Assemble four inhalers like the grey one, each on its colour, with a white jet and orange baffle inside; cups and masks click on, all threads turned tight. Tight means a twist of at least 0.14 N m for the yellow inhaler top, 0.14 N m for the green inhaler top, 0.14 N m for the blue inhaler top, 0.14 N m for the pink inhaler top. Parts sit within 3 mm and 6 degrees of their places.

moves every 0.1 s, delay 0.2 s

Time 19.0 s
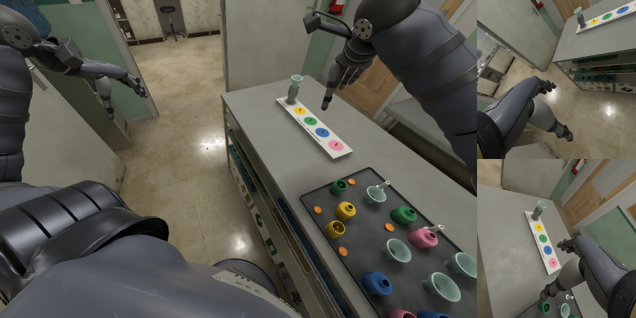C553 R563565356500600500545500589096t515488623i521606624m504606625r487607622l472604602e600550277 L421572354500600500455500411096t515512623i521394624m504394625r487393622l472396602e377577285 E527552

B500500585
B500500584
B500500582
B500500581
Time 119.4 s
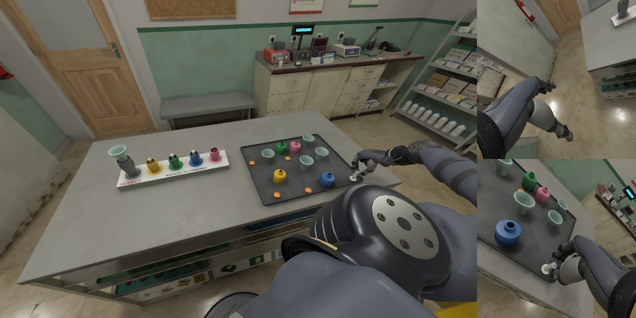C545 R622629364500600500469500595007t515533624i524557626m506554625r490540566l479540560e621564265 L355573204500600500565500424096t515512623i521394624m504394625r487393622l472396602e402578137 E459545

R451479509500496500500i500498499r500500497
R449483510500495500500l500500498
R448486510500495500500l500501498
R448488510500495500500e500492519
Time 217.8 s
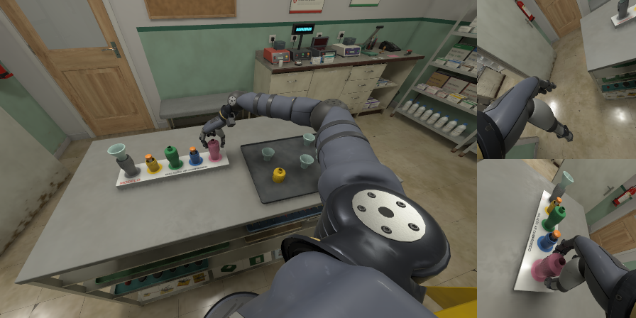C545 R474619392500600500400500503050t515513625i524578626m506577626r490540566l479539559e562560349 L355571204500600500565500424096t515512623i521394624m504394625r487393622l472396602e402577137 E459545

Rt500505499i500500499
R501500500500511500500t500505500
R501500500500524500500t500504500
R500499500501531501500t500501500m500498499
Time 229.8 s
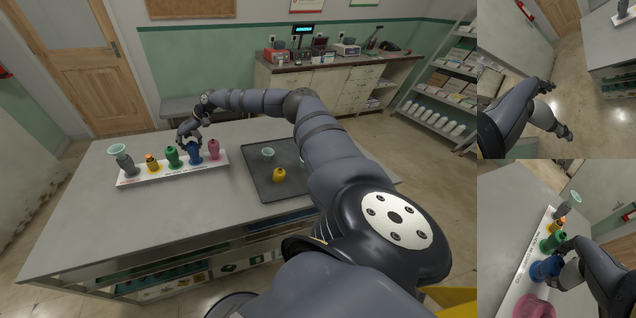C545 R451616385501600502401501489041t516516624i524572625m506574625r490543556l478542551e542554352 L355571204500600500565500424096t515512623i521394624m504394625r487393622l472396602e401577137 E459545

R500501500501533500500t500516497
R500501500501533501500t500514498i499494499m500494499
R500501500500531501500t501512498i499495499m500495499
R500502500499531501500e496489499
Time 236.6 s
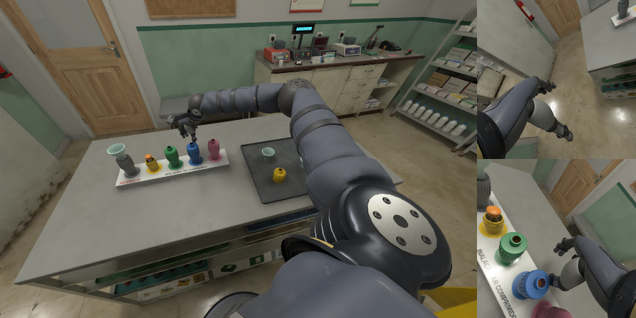C545 R448616397500600500428500570058t509514624i524587625m506587626r490540566l479540559e539549351 L355571204500600500565500424096t515512623i521394624m504394625r487393622l472396602e401577137 E459545

R513500486500493500500t505499500e520495499
R510501472500493500500t506504501
R502500466500493500500t505507501
R496499473500486500500 L500499499
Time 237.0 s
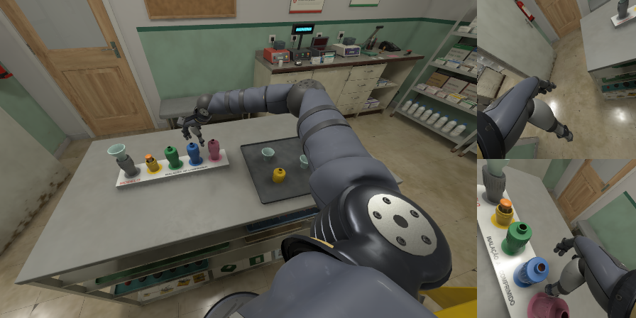C545 R453616392500600500421500561069t512503624i524587625m506587626r490540566l479540559e546548351 L355571204500600500565500424096t515512623i521394624m504394625r487393622l472396602e401577137 E459545

R497500488500476500500
R499501498499469499500
R500500501499466500500
R500499501500463500500e491531500 Le500499500
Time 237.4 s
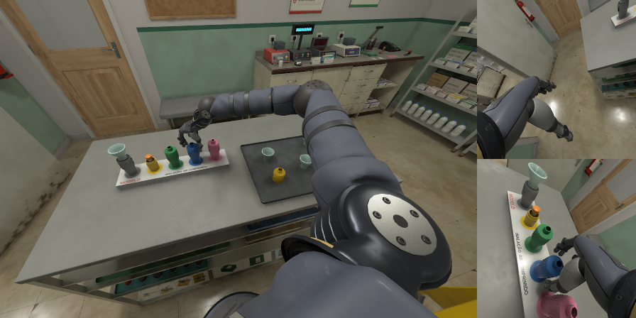C545 R452616385500600500406500534065t515507624i524587625m506587626r490540566l479540559e548550352 L355571204500600500565500424096t515512623i521394624m504394625r487393622l472396602e401577138 E459545

R500499500500464500500e486534499
R500501499500477501500
hold
hold
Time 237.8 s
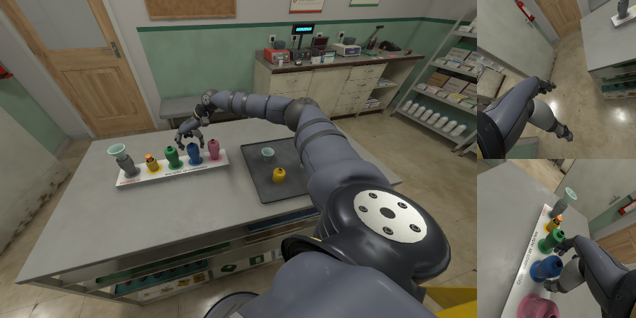C545 R451616385500600499401500489065t515507624i524587625m506587626r490540566l479540559e543561351 L355571204500600500565500424096t515512623i521394624m504394625r487393622l472396602e401577137 E459545

hold
R501500501
L500500500
hold
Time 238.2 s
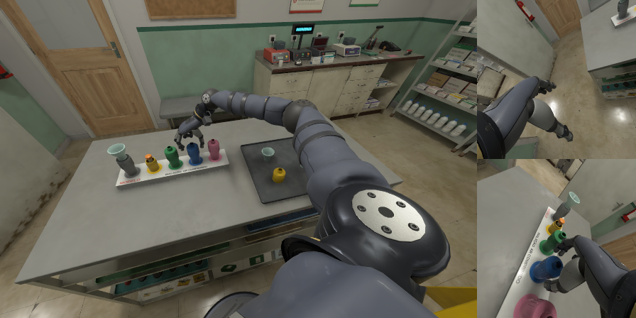C545 R451616385499600500401499488065t515507624i524587625m506587626r490540566l479540559e543561351 L355571204500600500565500424096t515512623i521394624m504394625r487393622l472396602e401577137 E459545

hold
hold
hold
hold
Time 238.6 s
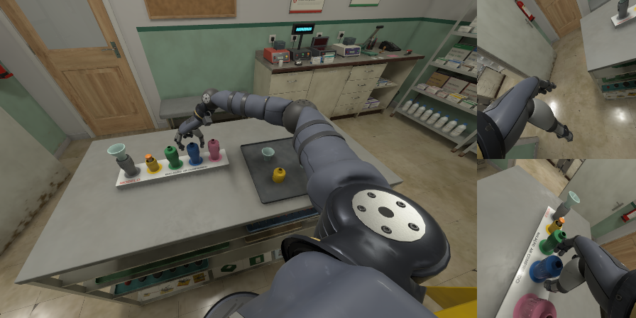C545 R452616386499600500401499488065t515507624i524587625m506587626r490540566l479540559e543561351 L355571204500600500565500424096t515512623i521394624m504394625r487393622l472396602e401577137 E459545

hold
R501500500500500499500
hold
hold
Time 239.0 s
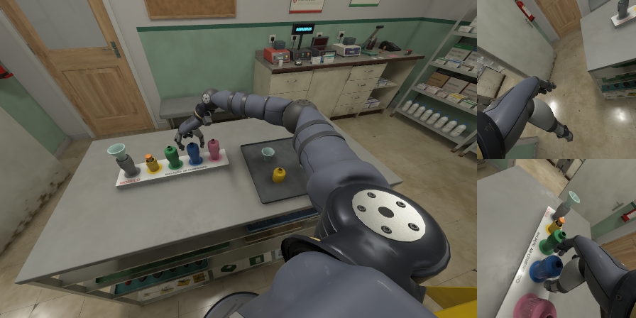C545 R452616386500600500401500488065t515507624i524587625m506587626r490540566l479540559e543561351 L355571204500600500565500424096t515512623i521394624m504394625r487393622l472396602e401577137 E459545

hold
R501506500t500504500i500494501m500495500
R501510500
R501508500t500504500i500494500m500495500
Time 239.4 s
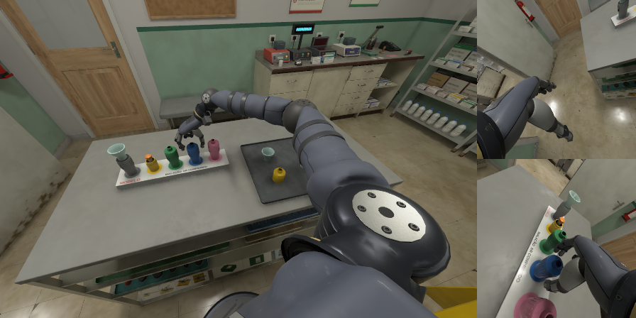C545 R452617386500600500401500488061t515509625i524584626m506585626r490540566l479540559e543562351 L355571204500600500565500424096t515512623i521394624m504394625r487393622l472396602e401577137 E459545

Rt500504500i500496500m500495500
Rt500504500i500495500m500495500
R500500500t500504500i500495500m500495500
Rt500504500i500495500m500494500
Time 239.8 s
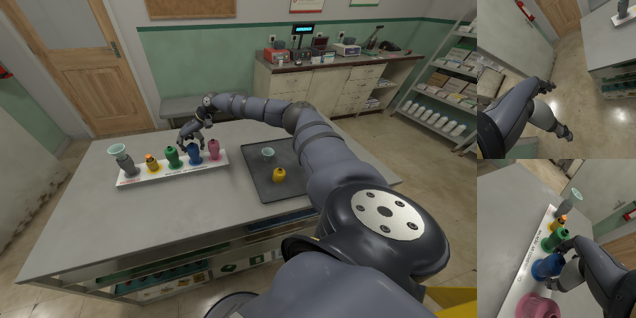C545 R452619386500600500401500488051t515513625i524579626m506579626r490540566l479540559e543563351 L355571204500600500565500424096t515512623i521394624m504394625r487393622l472396602e401577137 E459545

Rt500504500i500500499m500500499
Rt500504500
R502500500500502500500t500504500i500501500
R501500500500515500500t500504500
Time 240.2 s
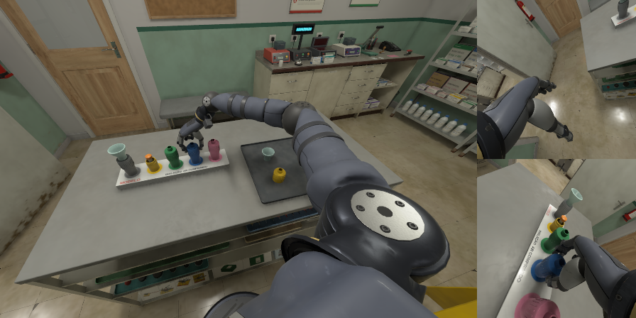C545 R452619386500600500401500488046t515517625i524578625m506578625r490540566l479540559e543563351 L355571204500600500565500424096t515512623i521394624m504394625r487393622l472396602e401577137 E459545

R500500500500530500500t500505500
R500499500500536501500t501503500i499498500m500498500
R500499500500536501500t502510498i499494499m500495499r500500498l500500498
R500500500500536500500t502515496i499491498m500491498r500500497e503498500
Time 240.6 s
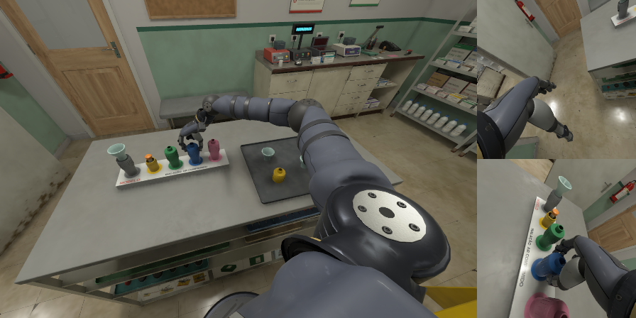C545 R452619386500600500403500523044t514520625i524579626m506580625r490540566l479540559e548560351 L355571204500600500565500424096t515512623i521394624m504394625r487393622l472396602e401577137 E459545

R500500499500539500500t503516496i499490498l501500497e500512499
R500500500500542500500t505516497i499490499m499491499r500500497
R500499501500545500500t508516497i498490499r500500497l501501498
R500499501500546500500l500500498
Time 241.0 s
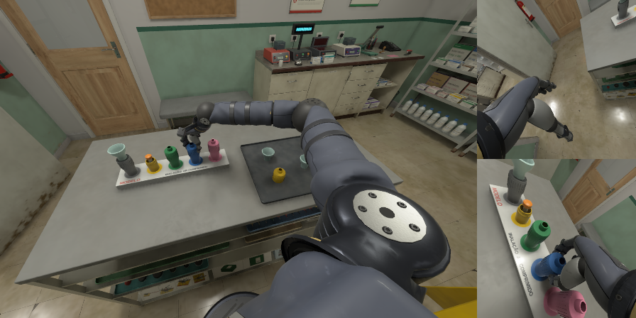C545 R452619385500600499430500571041t511522624i525577625m507577625r490540563l479540556e548562351 L355571204500600500565500424096t515512623i521394624m504394625r487393622l472396602e401577137 E459545

R499499500500543500500t511516497r500500497l500500498
R497499499500538500500t513516497m500496499l500500498e467500500
R496499498500535500500
R494499498500533500500t516514497r500501497l500501498
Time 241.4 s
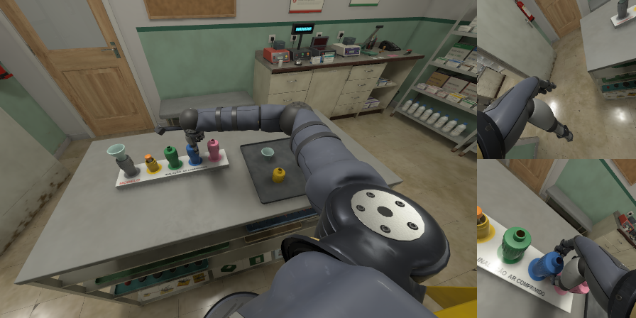C545 R453619386500600500484500599034t507524623i524575625m506570624r490540560l479540554e537563351 L355571204500600500565500424096t515512623i521394624m504394625r487393622l472396602e401577137 E459545

R492499498500522500500l500501498
Rt518513498i498493499
Rt511511498i499494499r500501499l500501499 L498501500
hold
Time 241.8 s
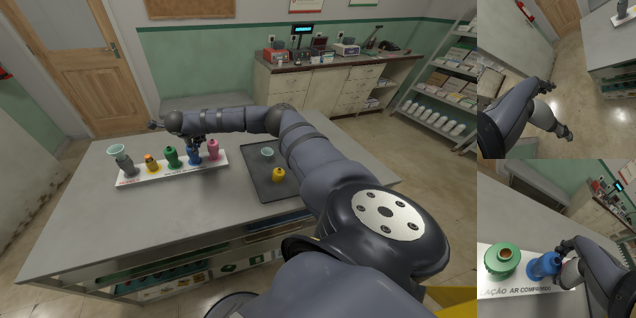C545 R454619386501600500516499599030t505527622i523574625m506570624r490541557l478541552e529564351 L355571204500600500565500424096t515512623i521394624m504394625r487393622l472396602e400577137 E459545

Rt509509499i500496500
R491500499t505503500i500498500
Rt502499500i500501500m500501500r500499500l500499500
Rt503497501i500502500m500502500
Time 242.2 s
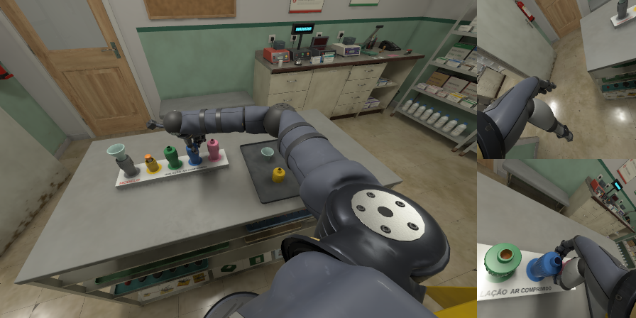C545 R453619386501600501516499599030t501527622i522574625m506570624r490541557l478542551e529564351 L355571204500600500565500424096t515512623i521394624m504394625r487393622l472396602e400577137 E459545

R493498499t504496501i500503500m500504500
R499487499t504497501i500503500m500504500 L498501501
R505473498499498501500t509487502i500511500m500512501r500500503l501499502
R521468495499492500500t512477501i501517500m500522500r500499504l501499505
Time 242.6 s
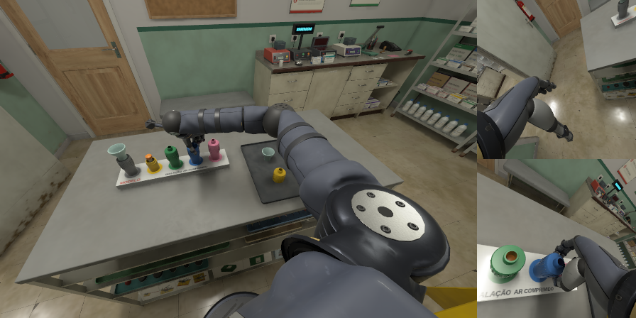C545 R453616385500600500515500599041t503521623i523578625m506575624r490540557l478541551e530563351 L355571204500600500565500424096t515512623i521394624m504394625r487393622l472396602e401577137 E459545

R538473492500486500500t511479501i501513500m500516501r500500507e549483503
R549482489500483500500t506489500i501505500 L502499501
R553490488499481500500t502499500r500500503l500500502
R553498487499480500500i500499500m501499500r500500502l500500502
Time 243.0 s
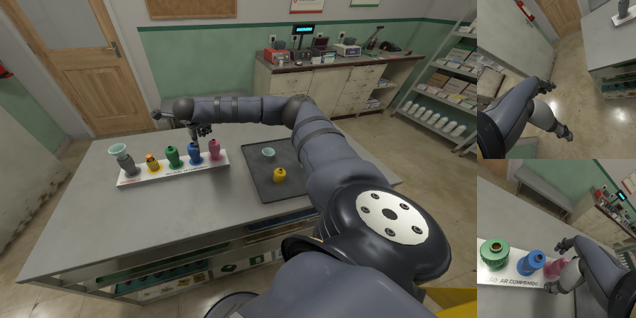C545 R466606383500600501498499600077t515500624i524592626m506593625r490540563l479540556e548557351 L355571204500600500565500424096t515512623i521394624m504394625r487393622l472396602e401577137 E459545

R552502487499481500500r500500502 L500500499
R552504487500481499500l500500502
R552506487500480500500 L500500498
R553508487499480500500
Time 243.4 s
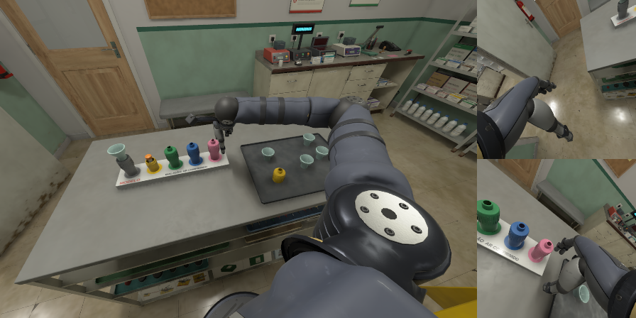C545 R489606377500600501470499595075t515502624i524591626m507592625r490540565l478540558e577556343 L355571204500600500565500424096t515512623i521394624m504394625r487393622l472396602e401577137 E459545

R553509487499481500500l501499501
R553511487500481500500
R553513488500481500500
R553514488499480500500e537491451
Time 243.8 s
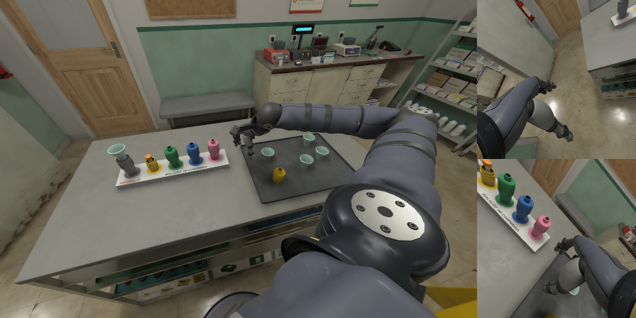C545 R514611370500600500441500580075t515502624i524591626m507592625r490540566l479539560e602554324 L355571204500600500565500424096t515512623i521394624m504394625r487393622l472396602e401577137 E459545

R553516488500480500500e530492452
R549517489500482500500
R544519490500484499500
R532517493500488499500
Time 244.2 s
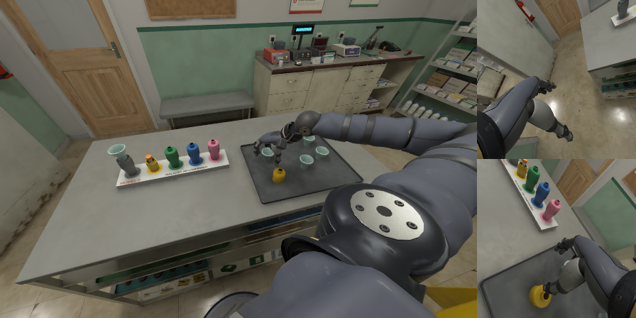C545 R536618365499600500421500562075t515502624i524591626m507592625r490540566l479539560e614550304 L355572204500600500565500424096t515512623i521394624m504394625r487393622l472396602e401578137 E459545

R519514496500492500500
R509508498
hold
R500500500
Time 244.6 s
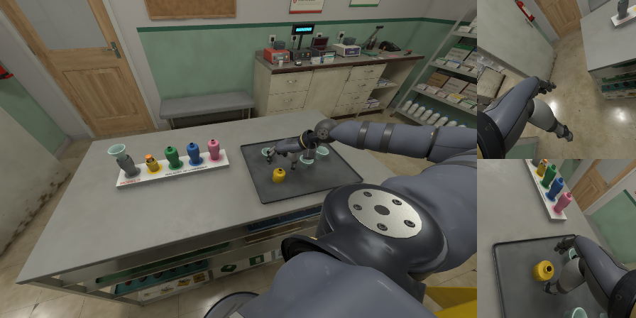C545 R543623363499600500416500554075t515502624i524591626m507592625r490540566l479539560e617549298 L355572204500600500565500424096t515512623i521394624m504394625r487393622l472396602e401578137 E459545

hold
hold
hold
hold
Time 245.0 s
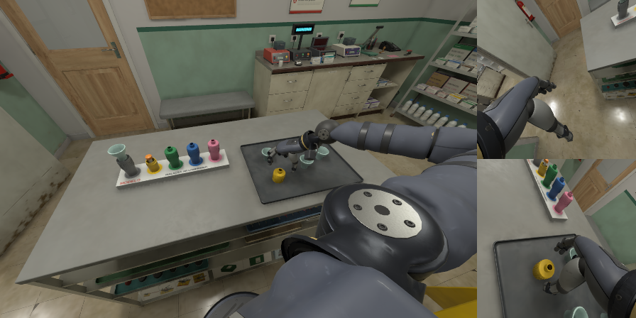C545 R543623364500600500416500554075t515502624i524591626m507592625r490540566l479539560e617549298 L355572204500600500565500424096t515512623i521394624m504394625r487393622l472396602e401578137 E459545

R500510500t500506500i500496500m500495500
R501520500
R501523501i500496500m500495500
R501521501t500505500i500496500m500495500
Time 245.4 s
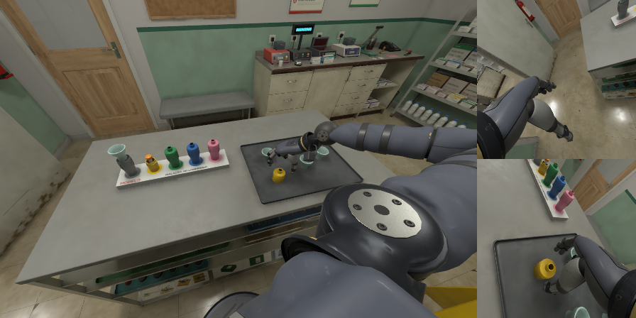C545 R543627364500600500416500554068t515506624i524589626m507588625r490540566l479539560e616549300 L355572204500600500565500424096t515512623i521394624m504394625r487393622l472396602e401578137 E459545

R500517500t500505500i500496500m500495500
R500513499t500505500i500496500m500495500 L500500500
R500507499t500504500i500496500m500495500
Rt500504500i500496500m500495500
